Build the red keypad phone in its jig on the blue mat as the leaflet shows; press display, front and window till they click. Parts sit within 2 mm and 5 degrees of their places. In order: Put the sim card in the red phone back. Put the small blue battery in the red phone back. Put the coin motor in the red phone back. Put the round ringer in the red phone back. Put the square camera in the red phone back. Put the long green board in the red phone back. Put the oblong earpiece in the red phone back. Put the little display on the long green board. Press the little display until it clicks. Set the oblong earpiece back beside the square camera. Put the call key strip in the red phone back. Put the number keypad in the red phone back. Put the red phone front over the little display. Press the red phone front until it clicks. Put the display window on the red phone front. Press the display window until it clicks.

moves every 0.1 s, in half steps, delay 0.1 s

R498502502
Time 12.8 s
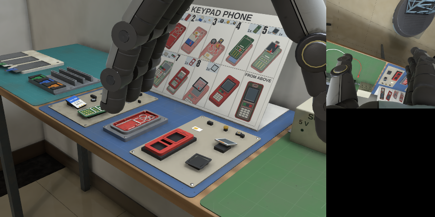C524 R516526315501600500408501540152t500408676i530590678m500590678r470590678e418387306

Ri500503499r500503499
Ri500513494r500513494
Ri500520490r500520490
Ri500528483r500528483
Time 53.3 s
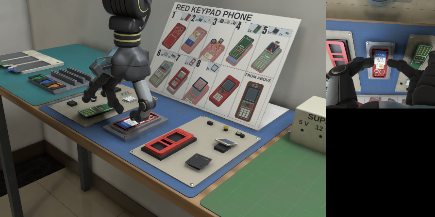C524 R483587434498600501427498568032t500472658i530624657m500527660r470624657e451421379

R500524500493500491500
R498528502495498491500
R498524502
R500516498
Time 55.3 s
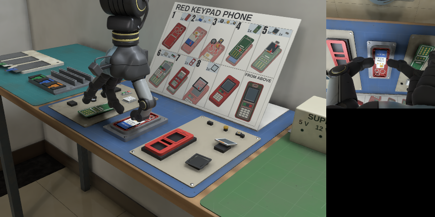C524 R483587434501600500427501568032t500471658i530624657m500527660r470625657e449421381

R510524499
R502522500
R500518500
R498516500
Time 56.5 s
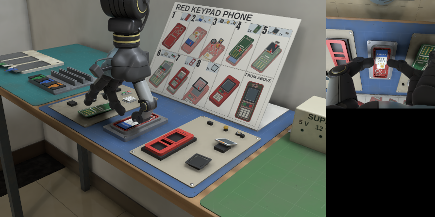C524 R484587435501600500427501568032t500471658i530624657m500527660r470625657e449421382

hold
R498502502
R504500499t500502500m500498500
R525500502t500505500m500495500
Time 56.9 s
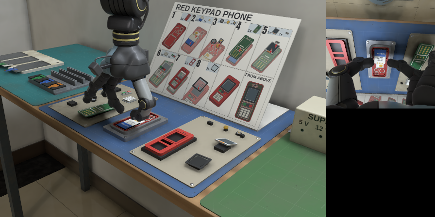C524 R483587435501600501427500568032t500471658i530624657m500527660r470625657e450421381

R551500505m500495500
R583502504t500504500m500495500
R603504501500498502500t500503500m500495500
R613504502t500503500m500495500
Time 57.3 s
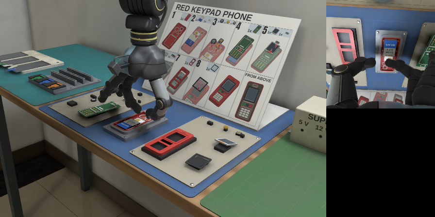C524 R496586435501600500427500568022t500476658i530624657m500521660r470625657e454424379

R616502503t500503500
R612500506502500498500t500504500
R612502504t500501499i500500501m500496498r500499501
R614504504t500507496i500496504m500487493r500495505
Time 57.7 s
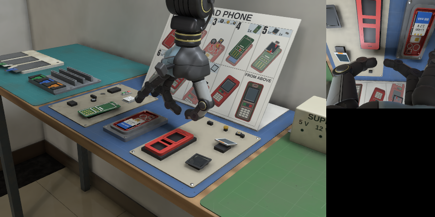C524 R520586436500600501426500568014t500479658i530624657m500517660r470625657e466433374

R612506504t500502500i500501500m500501500r500501500
R593514502i500501499m500504502r500501499
R569522502
R535518503r500501499
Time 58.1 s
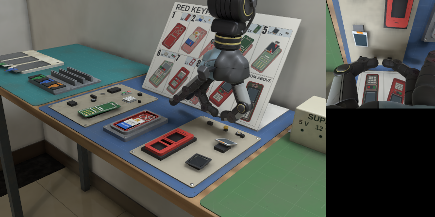C524 R542588436500600501426499568010t500482658i530623658m500515659r470623658e476444372

R510510503i500503497r500503497
hold
hold
hold
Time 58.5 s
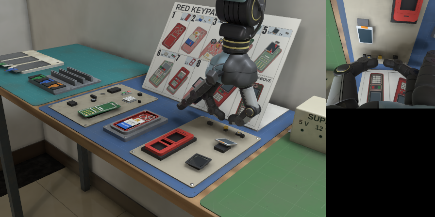C524 R545589436501600501426500568012t500482658i530622659m500517660r470622659e478448372

hold
R499502506
R499504506
R499504504
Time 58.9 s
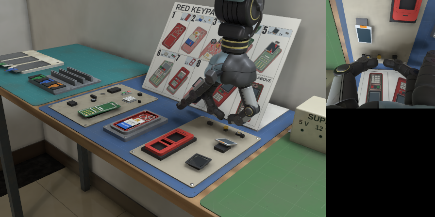C524 R544589436501600501426500568012t500482658i530622659m500517660r470622659e478448372

hold
hold
hold
R500506498
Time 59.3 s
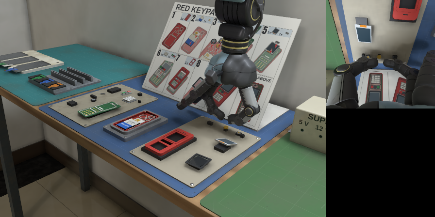C524 R545590436501600501426500568012t500482658i530622659m500517660r470622659e478448373

R499510496
R499516496
R500518498
R500516500
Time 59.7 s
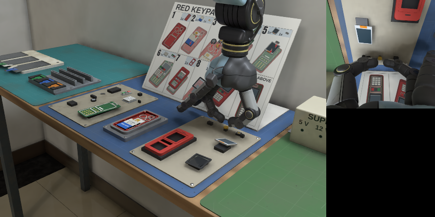C524 R545592436501600501426500568012t500482658i530622659m500517660r470622659e478449372

R498512502
hold
hold
R498502500
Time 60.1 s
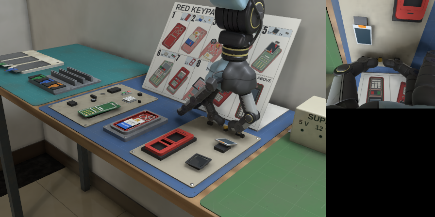C524 R545594436501600501426500568012t500482658i530622659m500517660r470622659e479451373

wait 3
R498500498
hold
R498500498
hold
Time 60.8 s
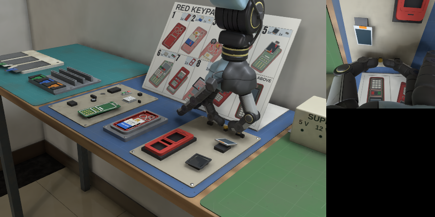C524 R545593435501600501426500568012t500482658i530622659m500517660r470622659e479450373

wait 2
Rt500504500i500503497m500497500r500503497
Rt500505500m500495500
Rt500505500
Rt500504500i500503497m500495500r500503497
Rt500500499m500499499
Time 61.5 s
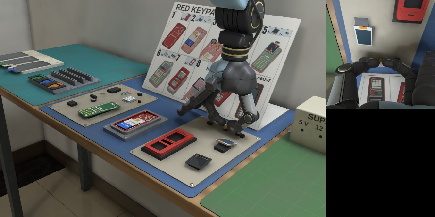C524 R545593435501600501426500568005t500485658i530622660m500513661r470621660e479450373

Ri500502498m500498499r500502498
R498500500i500501499m500498498r500501499
R498492500t500501499i500501499r500501499
R498482500i500501499r500501499
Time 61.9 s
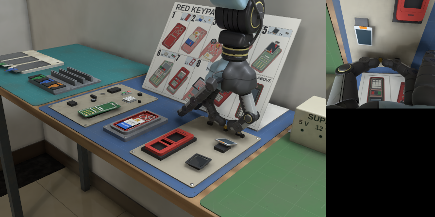C524 R545593435501600501426500568005t500485658i530620661m500513660r470620661e479450372

R498474502
R486474504500510500500
R467476507500526500500
R441484513500548500500
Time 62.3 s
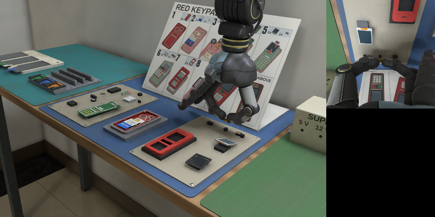C524 R543588435501600501430500571005t500485658i530618663m500513660r470618663e477447372

R419492516498566500500
R406500522498576500500
R402504522498580500500
R402504522500582500500
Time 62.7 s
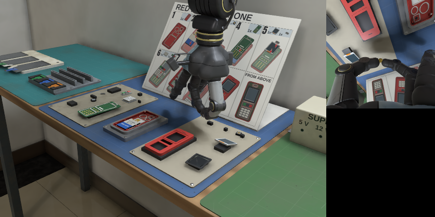C524 R528586438501600501470499596005t500485658i530618663m500513660r470618663e467437379

R404504520500582500500
R406504518500582500500
R407508514498582502500
R419514510500574502500e448490542
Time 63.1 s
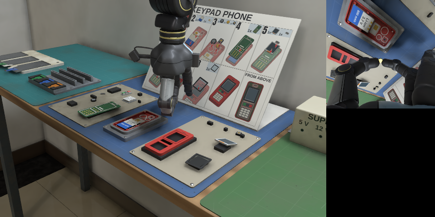C524 R507586442502600501529498596005t500485658i530618663m500513660r470618663e452430389

R433526510500558500500e461502538
R453526509498538500500
R478516503498518500500
hold
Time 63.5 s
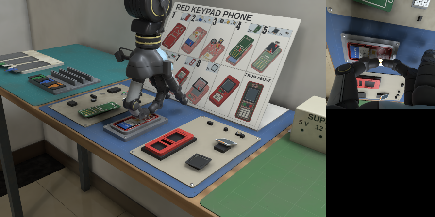C524 R495590444502600501562498578005t500485658i530618663m500513660r470618663e441428398

hold
hold
R498506500500498502500
R500512498
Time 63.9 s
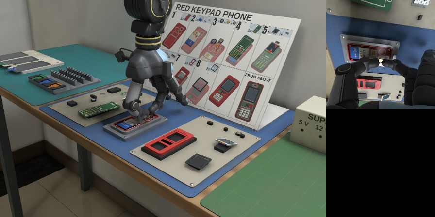C524 R496591444502600501562498578005t500485658i530618663m500513660r470618663e440428399

R499516496
R498514500
hold
hold
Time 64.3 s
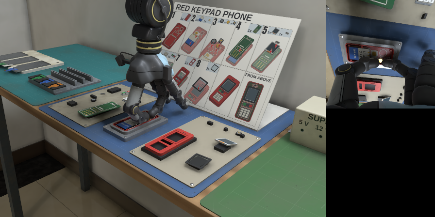C524 R496593443501600501562499578005t500485658i530618663m500513660r470618663e442430399

hold
Rt500501500i500501499m500499500r500502499
Rt500499500i500501500m500499500r500501500
Rm500501500
Ri500501499
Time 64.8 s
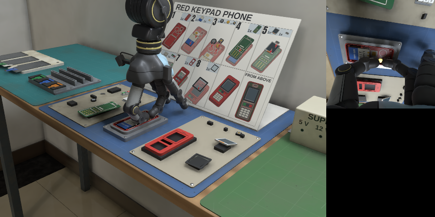C524 R496593443501600501562499578005t500485658i530617664m500513660r470619662e442430399

Rt500497500i500503498m500503500r500501499
Ri500504497m500503500r500504497
Ri500504496r500505495
hold
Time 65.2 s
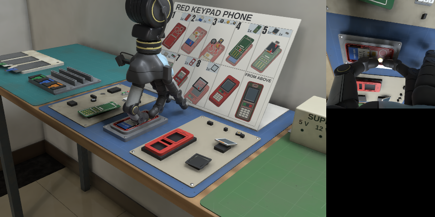C524 R496593443501600501562499578009t500482658i530621661m500515660r470619662e442430399

R498500500r500503497
R498494500i500505496
R498484500i500505496
R498476502r500501499
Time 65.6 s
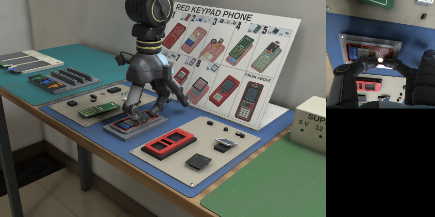C524 R496592443501600501562499578011t500482658i530619662m500516660r470623658e442430399

R498478502i500504497
R498488500r500501499
R498498500
hold
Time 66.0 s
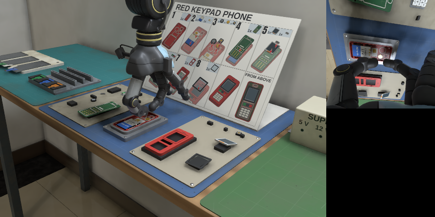C524 R496588443501600501562499578011t500482658i530623658m500516660r470624657e440427397

hold
R477494520500512500500t500497500m500503500
R453488539500526498500
R424490562499538496500t500498500
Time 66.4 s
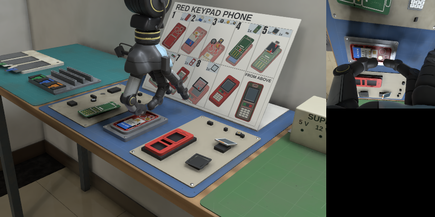C524 R493587445501600501566499575014t500480658i530623658m500517660r470624657e439427398

R406498574499546496500
R399504582501552496500
R401504581501552496500
R401504581501552496500
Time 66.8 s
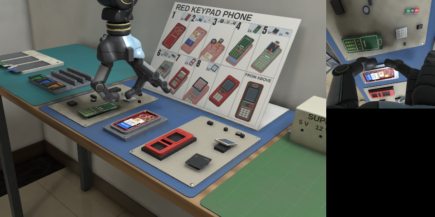C524 R475586460504600501587496548016t500479658i530623658m500519660r470624657e422426408

R402506579501550496500
R417518569502542498500
R439528549502532498500
R468522527502518498500
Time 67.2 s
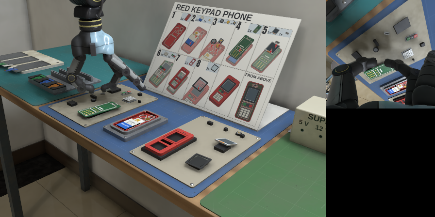C524 R456588475506600501598494518016t500479658i530623658m500519660r470624657e402430419

R487510510
Ri500502498
hold
R498504500
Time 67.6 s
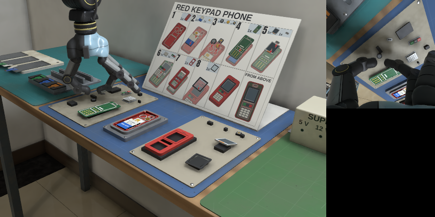C524 R454590478507600501599493512016t500479658i530623658m500519660r470624657e398433422

R496514503500500502500
R496524503
R496528503
R498526500
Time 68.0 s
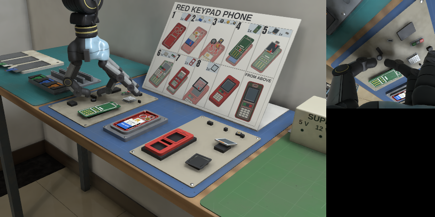C524 R454593478506600501599494512017t500479658i530623659m500519660r470624657e400434423

R498516500
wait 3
Rt500502500i500502498m500498500
Rt500505500m500495500
hold
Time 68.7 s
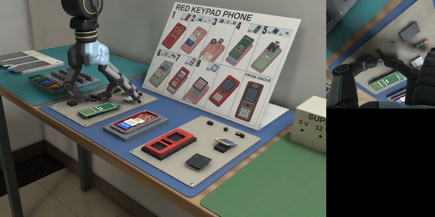C524 R454595478506600501599494512016t500479658i530623659m500519660r470624657e400436424

Rt500504500m500495500
Rt500499500m500499500
Rt500499499i500501499m500498498r500498502
Rm500498498r500496503
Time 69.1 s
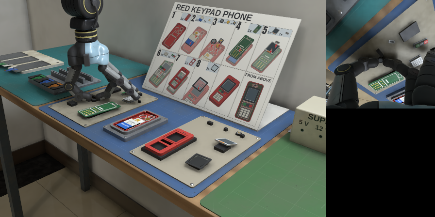C524 R454595478506600501599494512010t500483658i530622659m500515661r470624657e400436424

R498496502t500501499i500499500m500498499r500496504
R498488502r500496503
R498478502500498500500r500497503
R502474498
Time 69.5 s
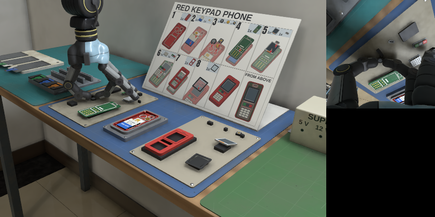C524 R454594478506600501599494512010t500481658i530618663m500515660r470621660e400436423

R518468485500490500500
R538466468500478500500i500505496
R565476450500466502500
R582492436498458502500
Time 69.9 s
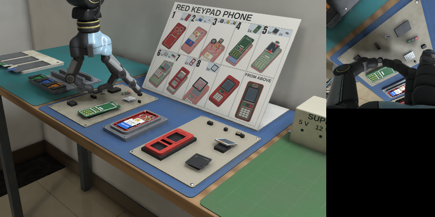C524 R458587475506600502598494520010t500482658i530616664m500515660r470618662e403430419

R591504430498454500500
R589504430500454500500
R589504430500454500500
R587508433500454500500
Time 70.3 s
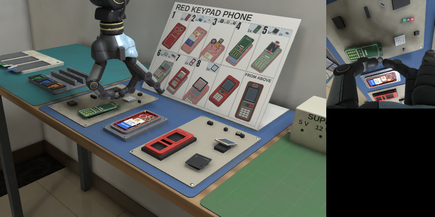C524 R476586461505600503587495550010t500482658i530619662m500515660r470618662e420426409

R573520445500462500500
R552528458500472500500
R527522478500484498500
hold
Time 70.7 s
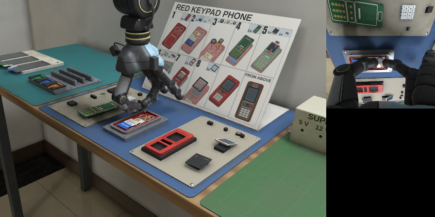C524 R491589449504600504570495572010t500482658i530619662m500515660r470618662e436427401

hold
hold
R498508500
R498512500
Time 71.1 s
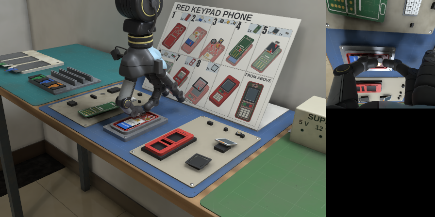C524 R492590448505600504568494574010t500482658i530619662m500515660r470618662e438427400

R498514500
R498512500
R498508500
hold
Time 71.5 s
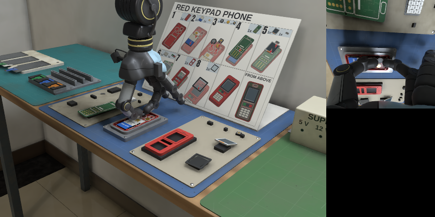C524 R492592448504600504568494573010t500482658i530619662m500515660r470618662e438429401

hold
hold
R500504502500500502500
R502504502
hold
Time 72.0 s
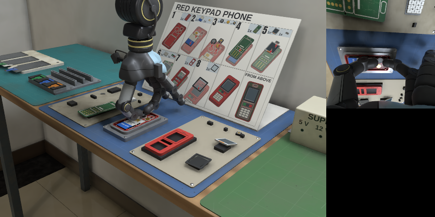C524 R492593448504600504568494573010t500482658i530619662m500515660r470618662e439429401

hold
hold
Ri500501499m500499500
Rt500501500
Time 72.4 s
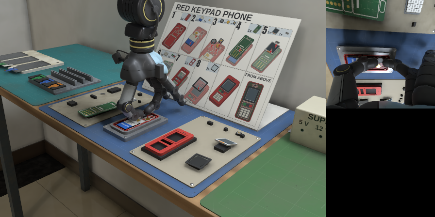C524 R493593448504600504568494573010t500482658i530619662m500515660r470618662e439429401

Rt500499500i500501500m500501500
Ri500501499
R498502502t500498500m500502500
Rt500498500m500502500
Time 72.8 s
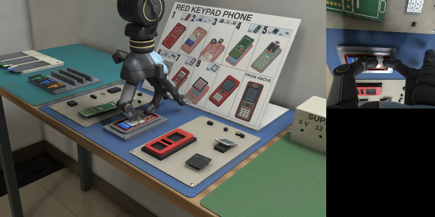C524 R493593448504600504568494573011t500481658i530619662m500515660r470618662e439429401

Rm500503500
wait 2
R498496500
R498490500m500502501
R498480502i500502499r500502499
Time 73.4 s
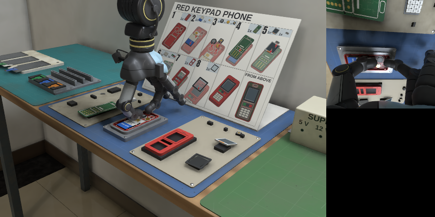C524 R493592448504600504568494573015t500479658i530619662m500518660r470618662e439429400

R498476502i500503497r500504497
R498482502i500504497m500499500r500504496
Ri500504497m500499500r500504497
Rr500503497
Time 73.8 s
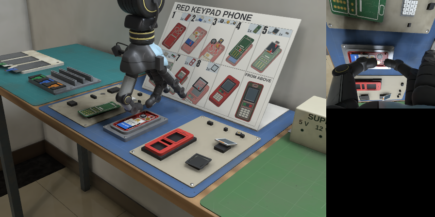C524 R493588448504600504568494573016t500479658i530620661m500518660r470621660e438426399

hold
hold
Rr500501499
R508498499498490500500
R525492494498474498500
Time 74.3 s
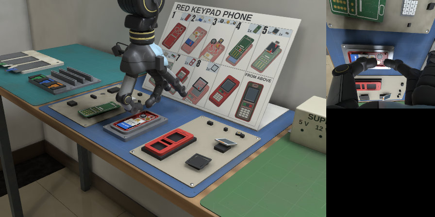C524 R493588448504600504568494573015t500479658i530624657m500518660r470624657e438426399

R547490487498454498500
R564496483498436498500
R578500480498424498500
R580502478498420498500
